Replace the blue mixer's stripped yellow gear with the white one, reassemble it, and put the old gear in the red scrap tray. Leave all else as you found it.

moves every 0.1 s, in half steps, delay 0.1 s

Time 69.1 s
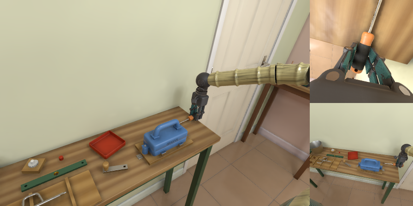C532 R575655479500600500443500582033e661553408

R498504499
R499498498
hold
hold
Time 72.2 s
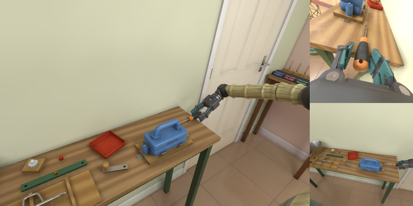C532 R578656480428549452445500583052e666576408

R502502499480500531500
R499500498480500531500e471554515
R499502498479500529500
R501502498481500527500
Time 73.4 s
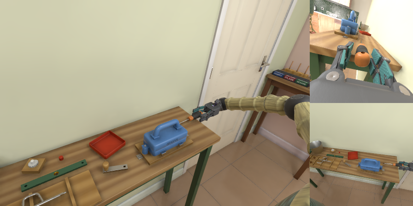C532 R579656481417506445445500583052e658591412

hold
R499502496
hold
R499502498
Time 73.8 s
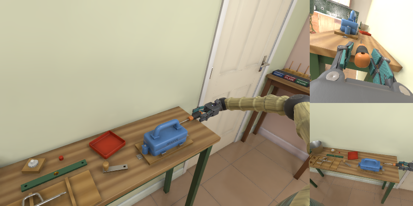C532 R579656481417506445445500583052e658591412

hold
hold
R500500500
hold
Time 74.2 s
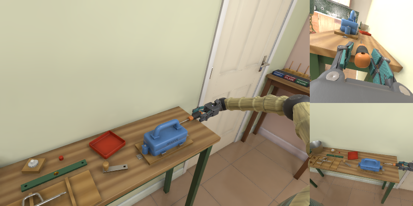C532 R579656481417506445445500583052e658592412

R500500500
hold
hold
hold
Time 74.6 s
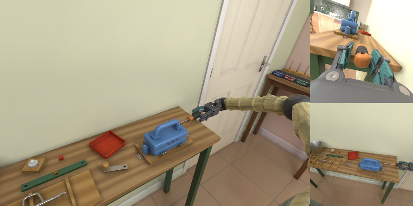C532 R579656481417506445445500584052e657592412

hold
R498500499500500500460
R498500499500500500460
R499498498500500500460
R499498498500500500466
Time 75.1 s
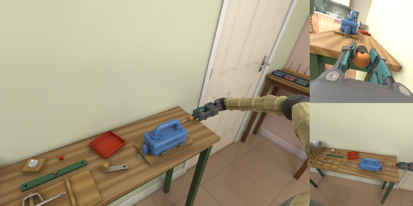C532 R579656481417506445445500584033e657592412

hold
hold
hold
hold
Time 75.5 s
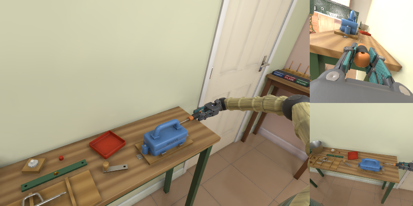C532 R579656481417506445445500583033e657592412

R497496497
hold
hold
hold
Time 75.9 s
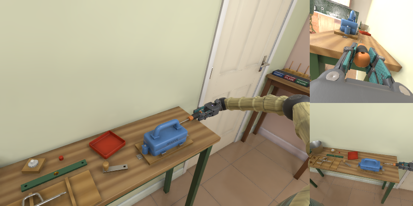C532 R579656481417506445445500583033e657592412

R499478496
R499456496
R499440496501500498500
R498436494505500494500
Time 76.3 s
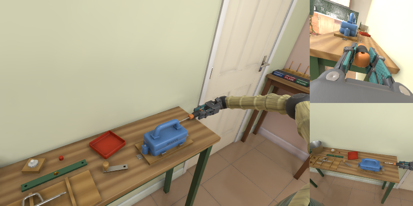C532 R579652481417506445445500584033e660589411

R499432488509500487500
R498428480515498479500
R496426474519498473500
R494430473520500469500
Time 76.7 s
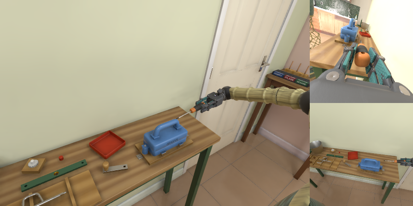C532 R579638479418518446445500583033e669580407

R491432469518500470500
R486434467519500472500
R484436465521498471500
R483438463520498469500
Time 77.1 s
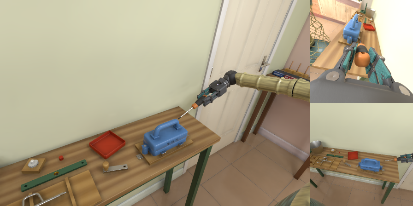C532 R578623474425544451445500584033e680571399

R479440463518500470500
R476444459518500470500
R473448458519498472500
R471450458519498472500
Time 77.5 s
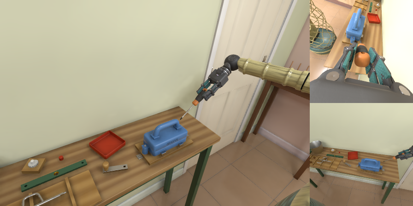C532 R574610466438567460445500584033e684566395

R469454457518500470500e496484501
R468456455520500469500e491482505
R468462455521498471500e489478505
R468464455519498472500
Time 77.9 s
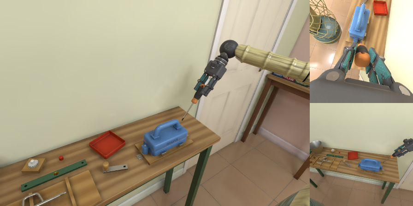C532 R567600456456585471445500583033e683561396

R468470455518500470500
R466474456518500470500
R468478455519500472500
R468482455519500472500
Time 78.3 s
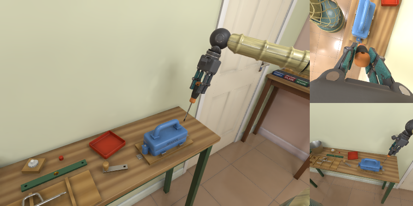C532 R558592446478596485444500583033e677552398

R466490456517500474500
R460496456514498477500e451462519
R462504463508498485500e461476516
R472512475502500493500
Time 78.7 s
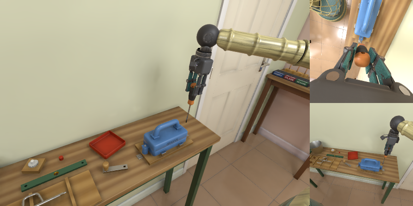C532 R551590436497600498444500583033e667542402

R489510491
hold
hold
hold
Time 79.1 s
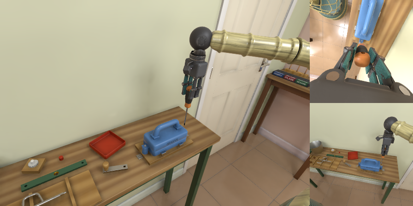C532 R548592434500600499444500583033e664540403

R497498497502540499500
R499500498502580499500
R499498498500594500500e501490496
R499496498500596500500
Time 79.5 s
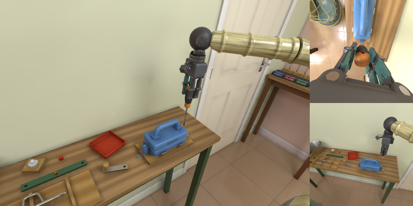C532 R548592433500600500471500596033e664539403

R499498498500596500500e499490496
R499498498500596500500
R499498498499596498500e498490499
R498498499500596500500
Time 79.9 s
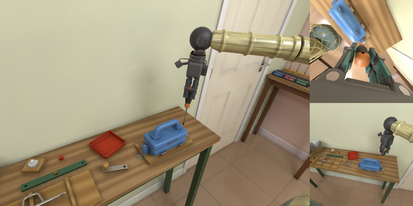C532 R548592433500600500541500591033e664536402

R498500499500596500500
R499498498500590500500e498486494
R499496498500556500500
R500498500500520500500
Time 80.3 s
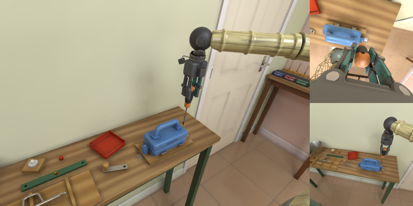C532 R548592433500600500591500542033e663533401

hold
hold
R499498498500500500500
hold
R498498499500522500500
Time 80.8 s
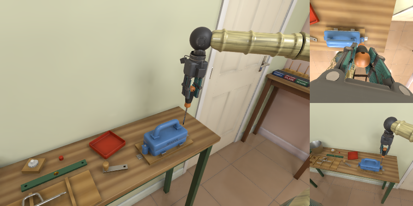C532 R548592433500600500594500534033e663533401

R498498499500560500500e498492499
R499498498500588500500
R499498498500596500500e498486494
R499498498500596500500
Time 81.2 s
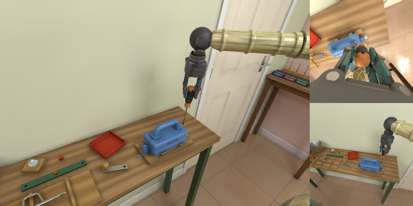C532 R548592433500600500599500486033e663531400

R499498498499594498500e496484495
R499498498499596498500
R499498498500596500500e496482493
R498496499500596500500
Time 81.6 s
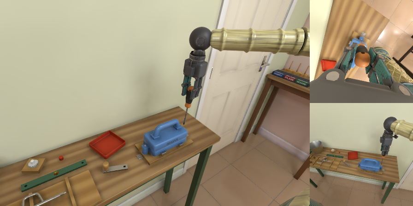C532 R548592433500600500565500424033e662528399

R499498498500596500500e496482493
R499498498500576500500
R499500498500536500500
hold
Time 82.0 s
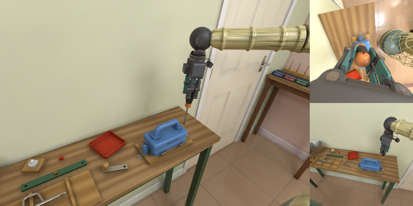C532 R548592433500600500511500401033e662524397

hold
hold
hold
R500498500
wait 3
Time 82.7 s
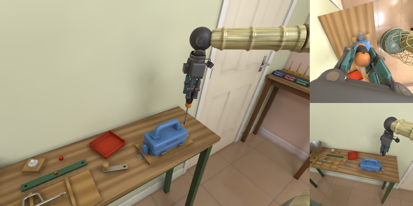C532 R548592433500600500510500401032e662524397

R500510500
R502524501
R504528501498500501500
R502524501e508518506
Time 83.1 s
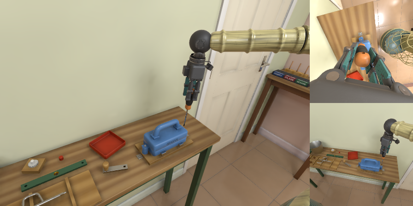C532 R548596434500600500510500401032e662524397

R502514499e506514505
hold
hold
hold
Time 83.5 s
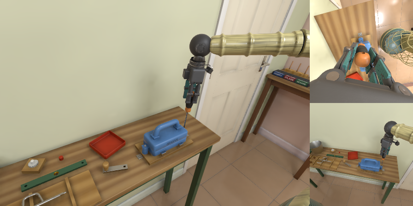C532 R549599434499600499510499401032e663527398

R498498501
R498502501
hold
R499504498
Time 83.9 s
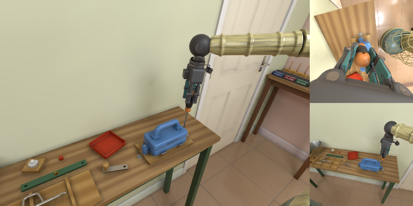C532 R549599434499600499510499401032e662527398

R499504498
R499504498
R500504500
R500498500
hold
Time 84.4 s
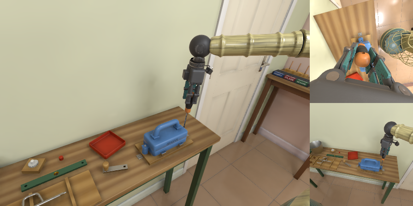C532 R549599434499600499510499401032e662527398

hold
hold
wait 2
R498504501
R498508501502496501500
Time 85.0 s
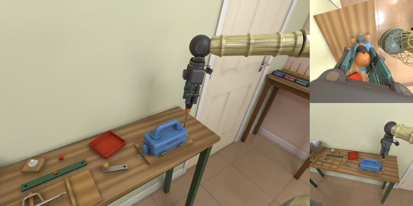C532 R549599434499600499510499401032e662527398

R500508500502474501500
R500508500502446501500
R501508502500420500500e504520507
R501506502500404500500e505526509
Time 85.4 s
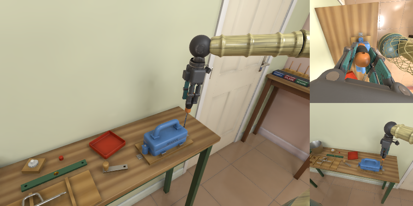C532 R549600434499600499530499405032e662527399

R500506500501396502500
R500506500502394501500e502520508
R498506499502396499500
R498506501500396500500e502518508
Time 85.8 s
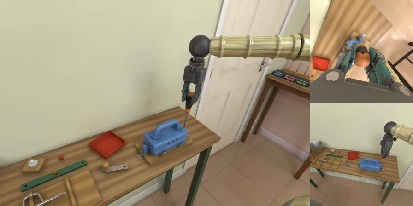C532 R549600434500600499587499450032e663532400

R500506500500394500500
R500506500501394502500
R500506500500396500500e504518505
R498506501500396500500
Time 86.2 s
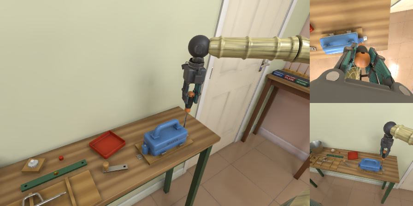C532 R549600434501600499597499526032e663534401

R498506501500394500500
R500504500500398500500e504518505
R499506498502412499500
R500506500500430500500
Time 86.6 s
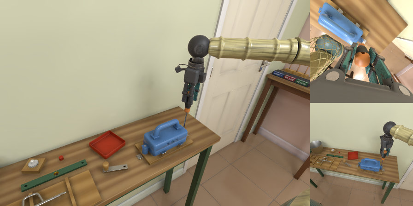C532 R549600434502600501551499586032e663537402

R500506500500460500500
hold
hold
hold
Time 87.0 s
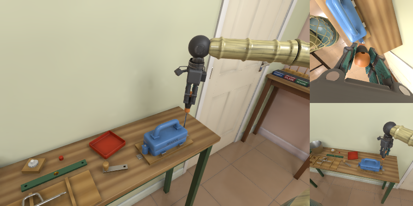C532 R549600434501600501520499598032e664538403

R500508500500494500500
R500508500500472500500
R498508501502446499500e501512504
R498508501502422499500e501516504
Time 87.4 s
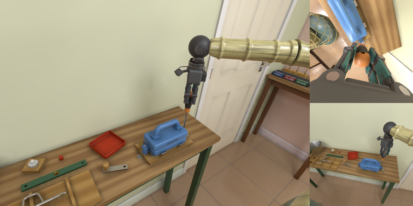C532 R549600434501600501511499599032e664539403

R500508500500404500500e505516503
R500508500500396500500e507516502
R499508498502396499500e505516503
R499508498502396499500
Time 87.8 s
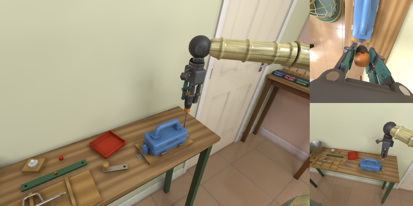C532 R548600434500600502447499585032e664541403

R500508500500394500500
R500508500500394500500
R500508500502396499500e503516503
R500508500502394499500e503518503
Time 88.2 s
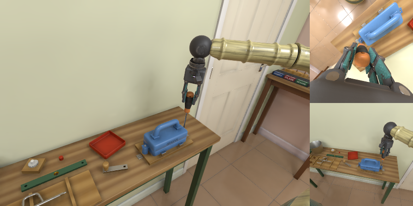C532 R548600434499600501403499523032e665543403

R500506500500396500500e503516503
R500508500502396499500
R500508500502400499500
R500508500502414499500
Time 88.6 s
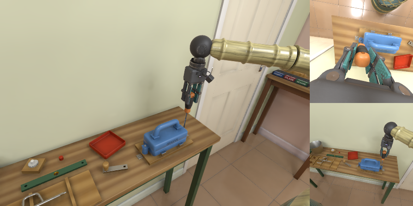C532 R548600434498600500415499448032e666546404

R500508500500430500500
R501508502500458500500
R500508500500484500500
R498508501502496499500
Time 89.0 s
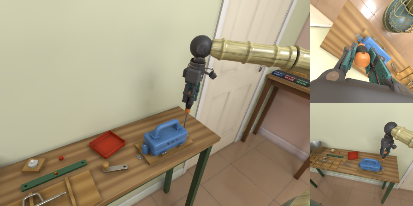C532 R549600434498600499451499413032e666546404

hold
R500506500
R500498500e502510501
R500490500500504500500e500502500
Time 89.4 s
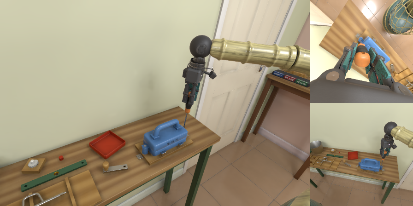C532 R548600434499600500453499412032e666546404

R498488501500524500500e500498500
R498492499502550499500e499492498
R498498499502576499500e499492498
R498498501500594500500
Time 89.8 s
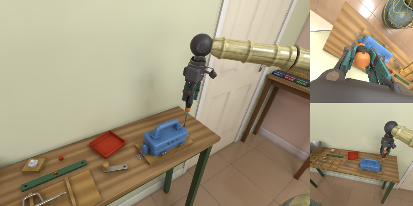C532 R549598434498600500437499423032e666546404

R500498500500602500500
R499498498500604500500
R499498498500602500500e498492499
R499498498500604500500
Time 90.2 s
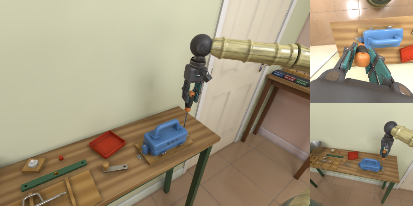C532 R549598434499600501401499485032e666543403

R500500500500604500500e498492499
R500498500500604500500
R499498498500602500500
R498498499500602500500e496490499
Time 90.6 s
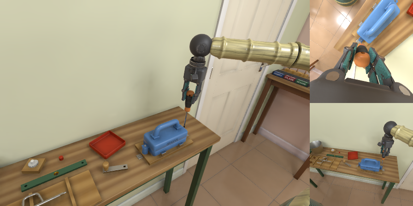C532 R549598435500600502420499559032e665542403

R498498499500604500500
R500500500500604500500
R499498498500604500500e498490499
R499498498500604500500
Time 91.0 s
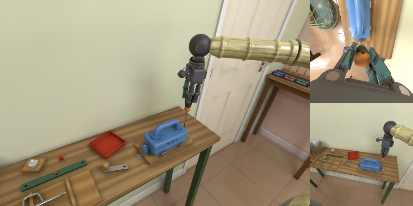C532 R549598435501600502485498599032e664539402

R499498498500604500500
R499498498500604500500e497488497
R499498498500604500500
R500498500500602500500e499490496
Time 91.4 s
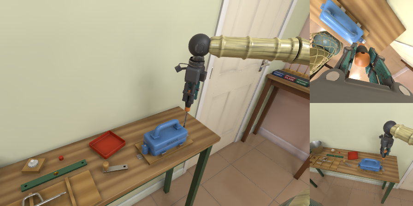C532 R549598434501600501559498581032e663536402

R499498498500602500500
R499500498500604500500e499488496
R499498498500604500500
R499498498500602500500e500486494
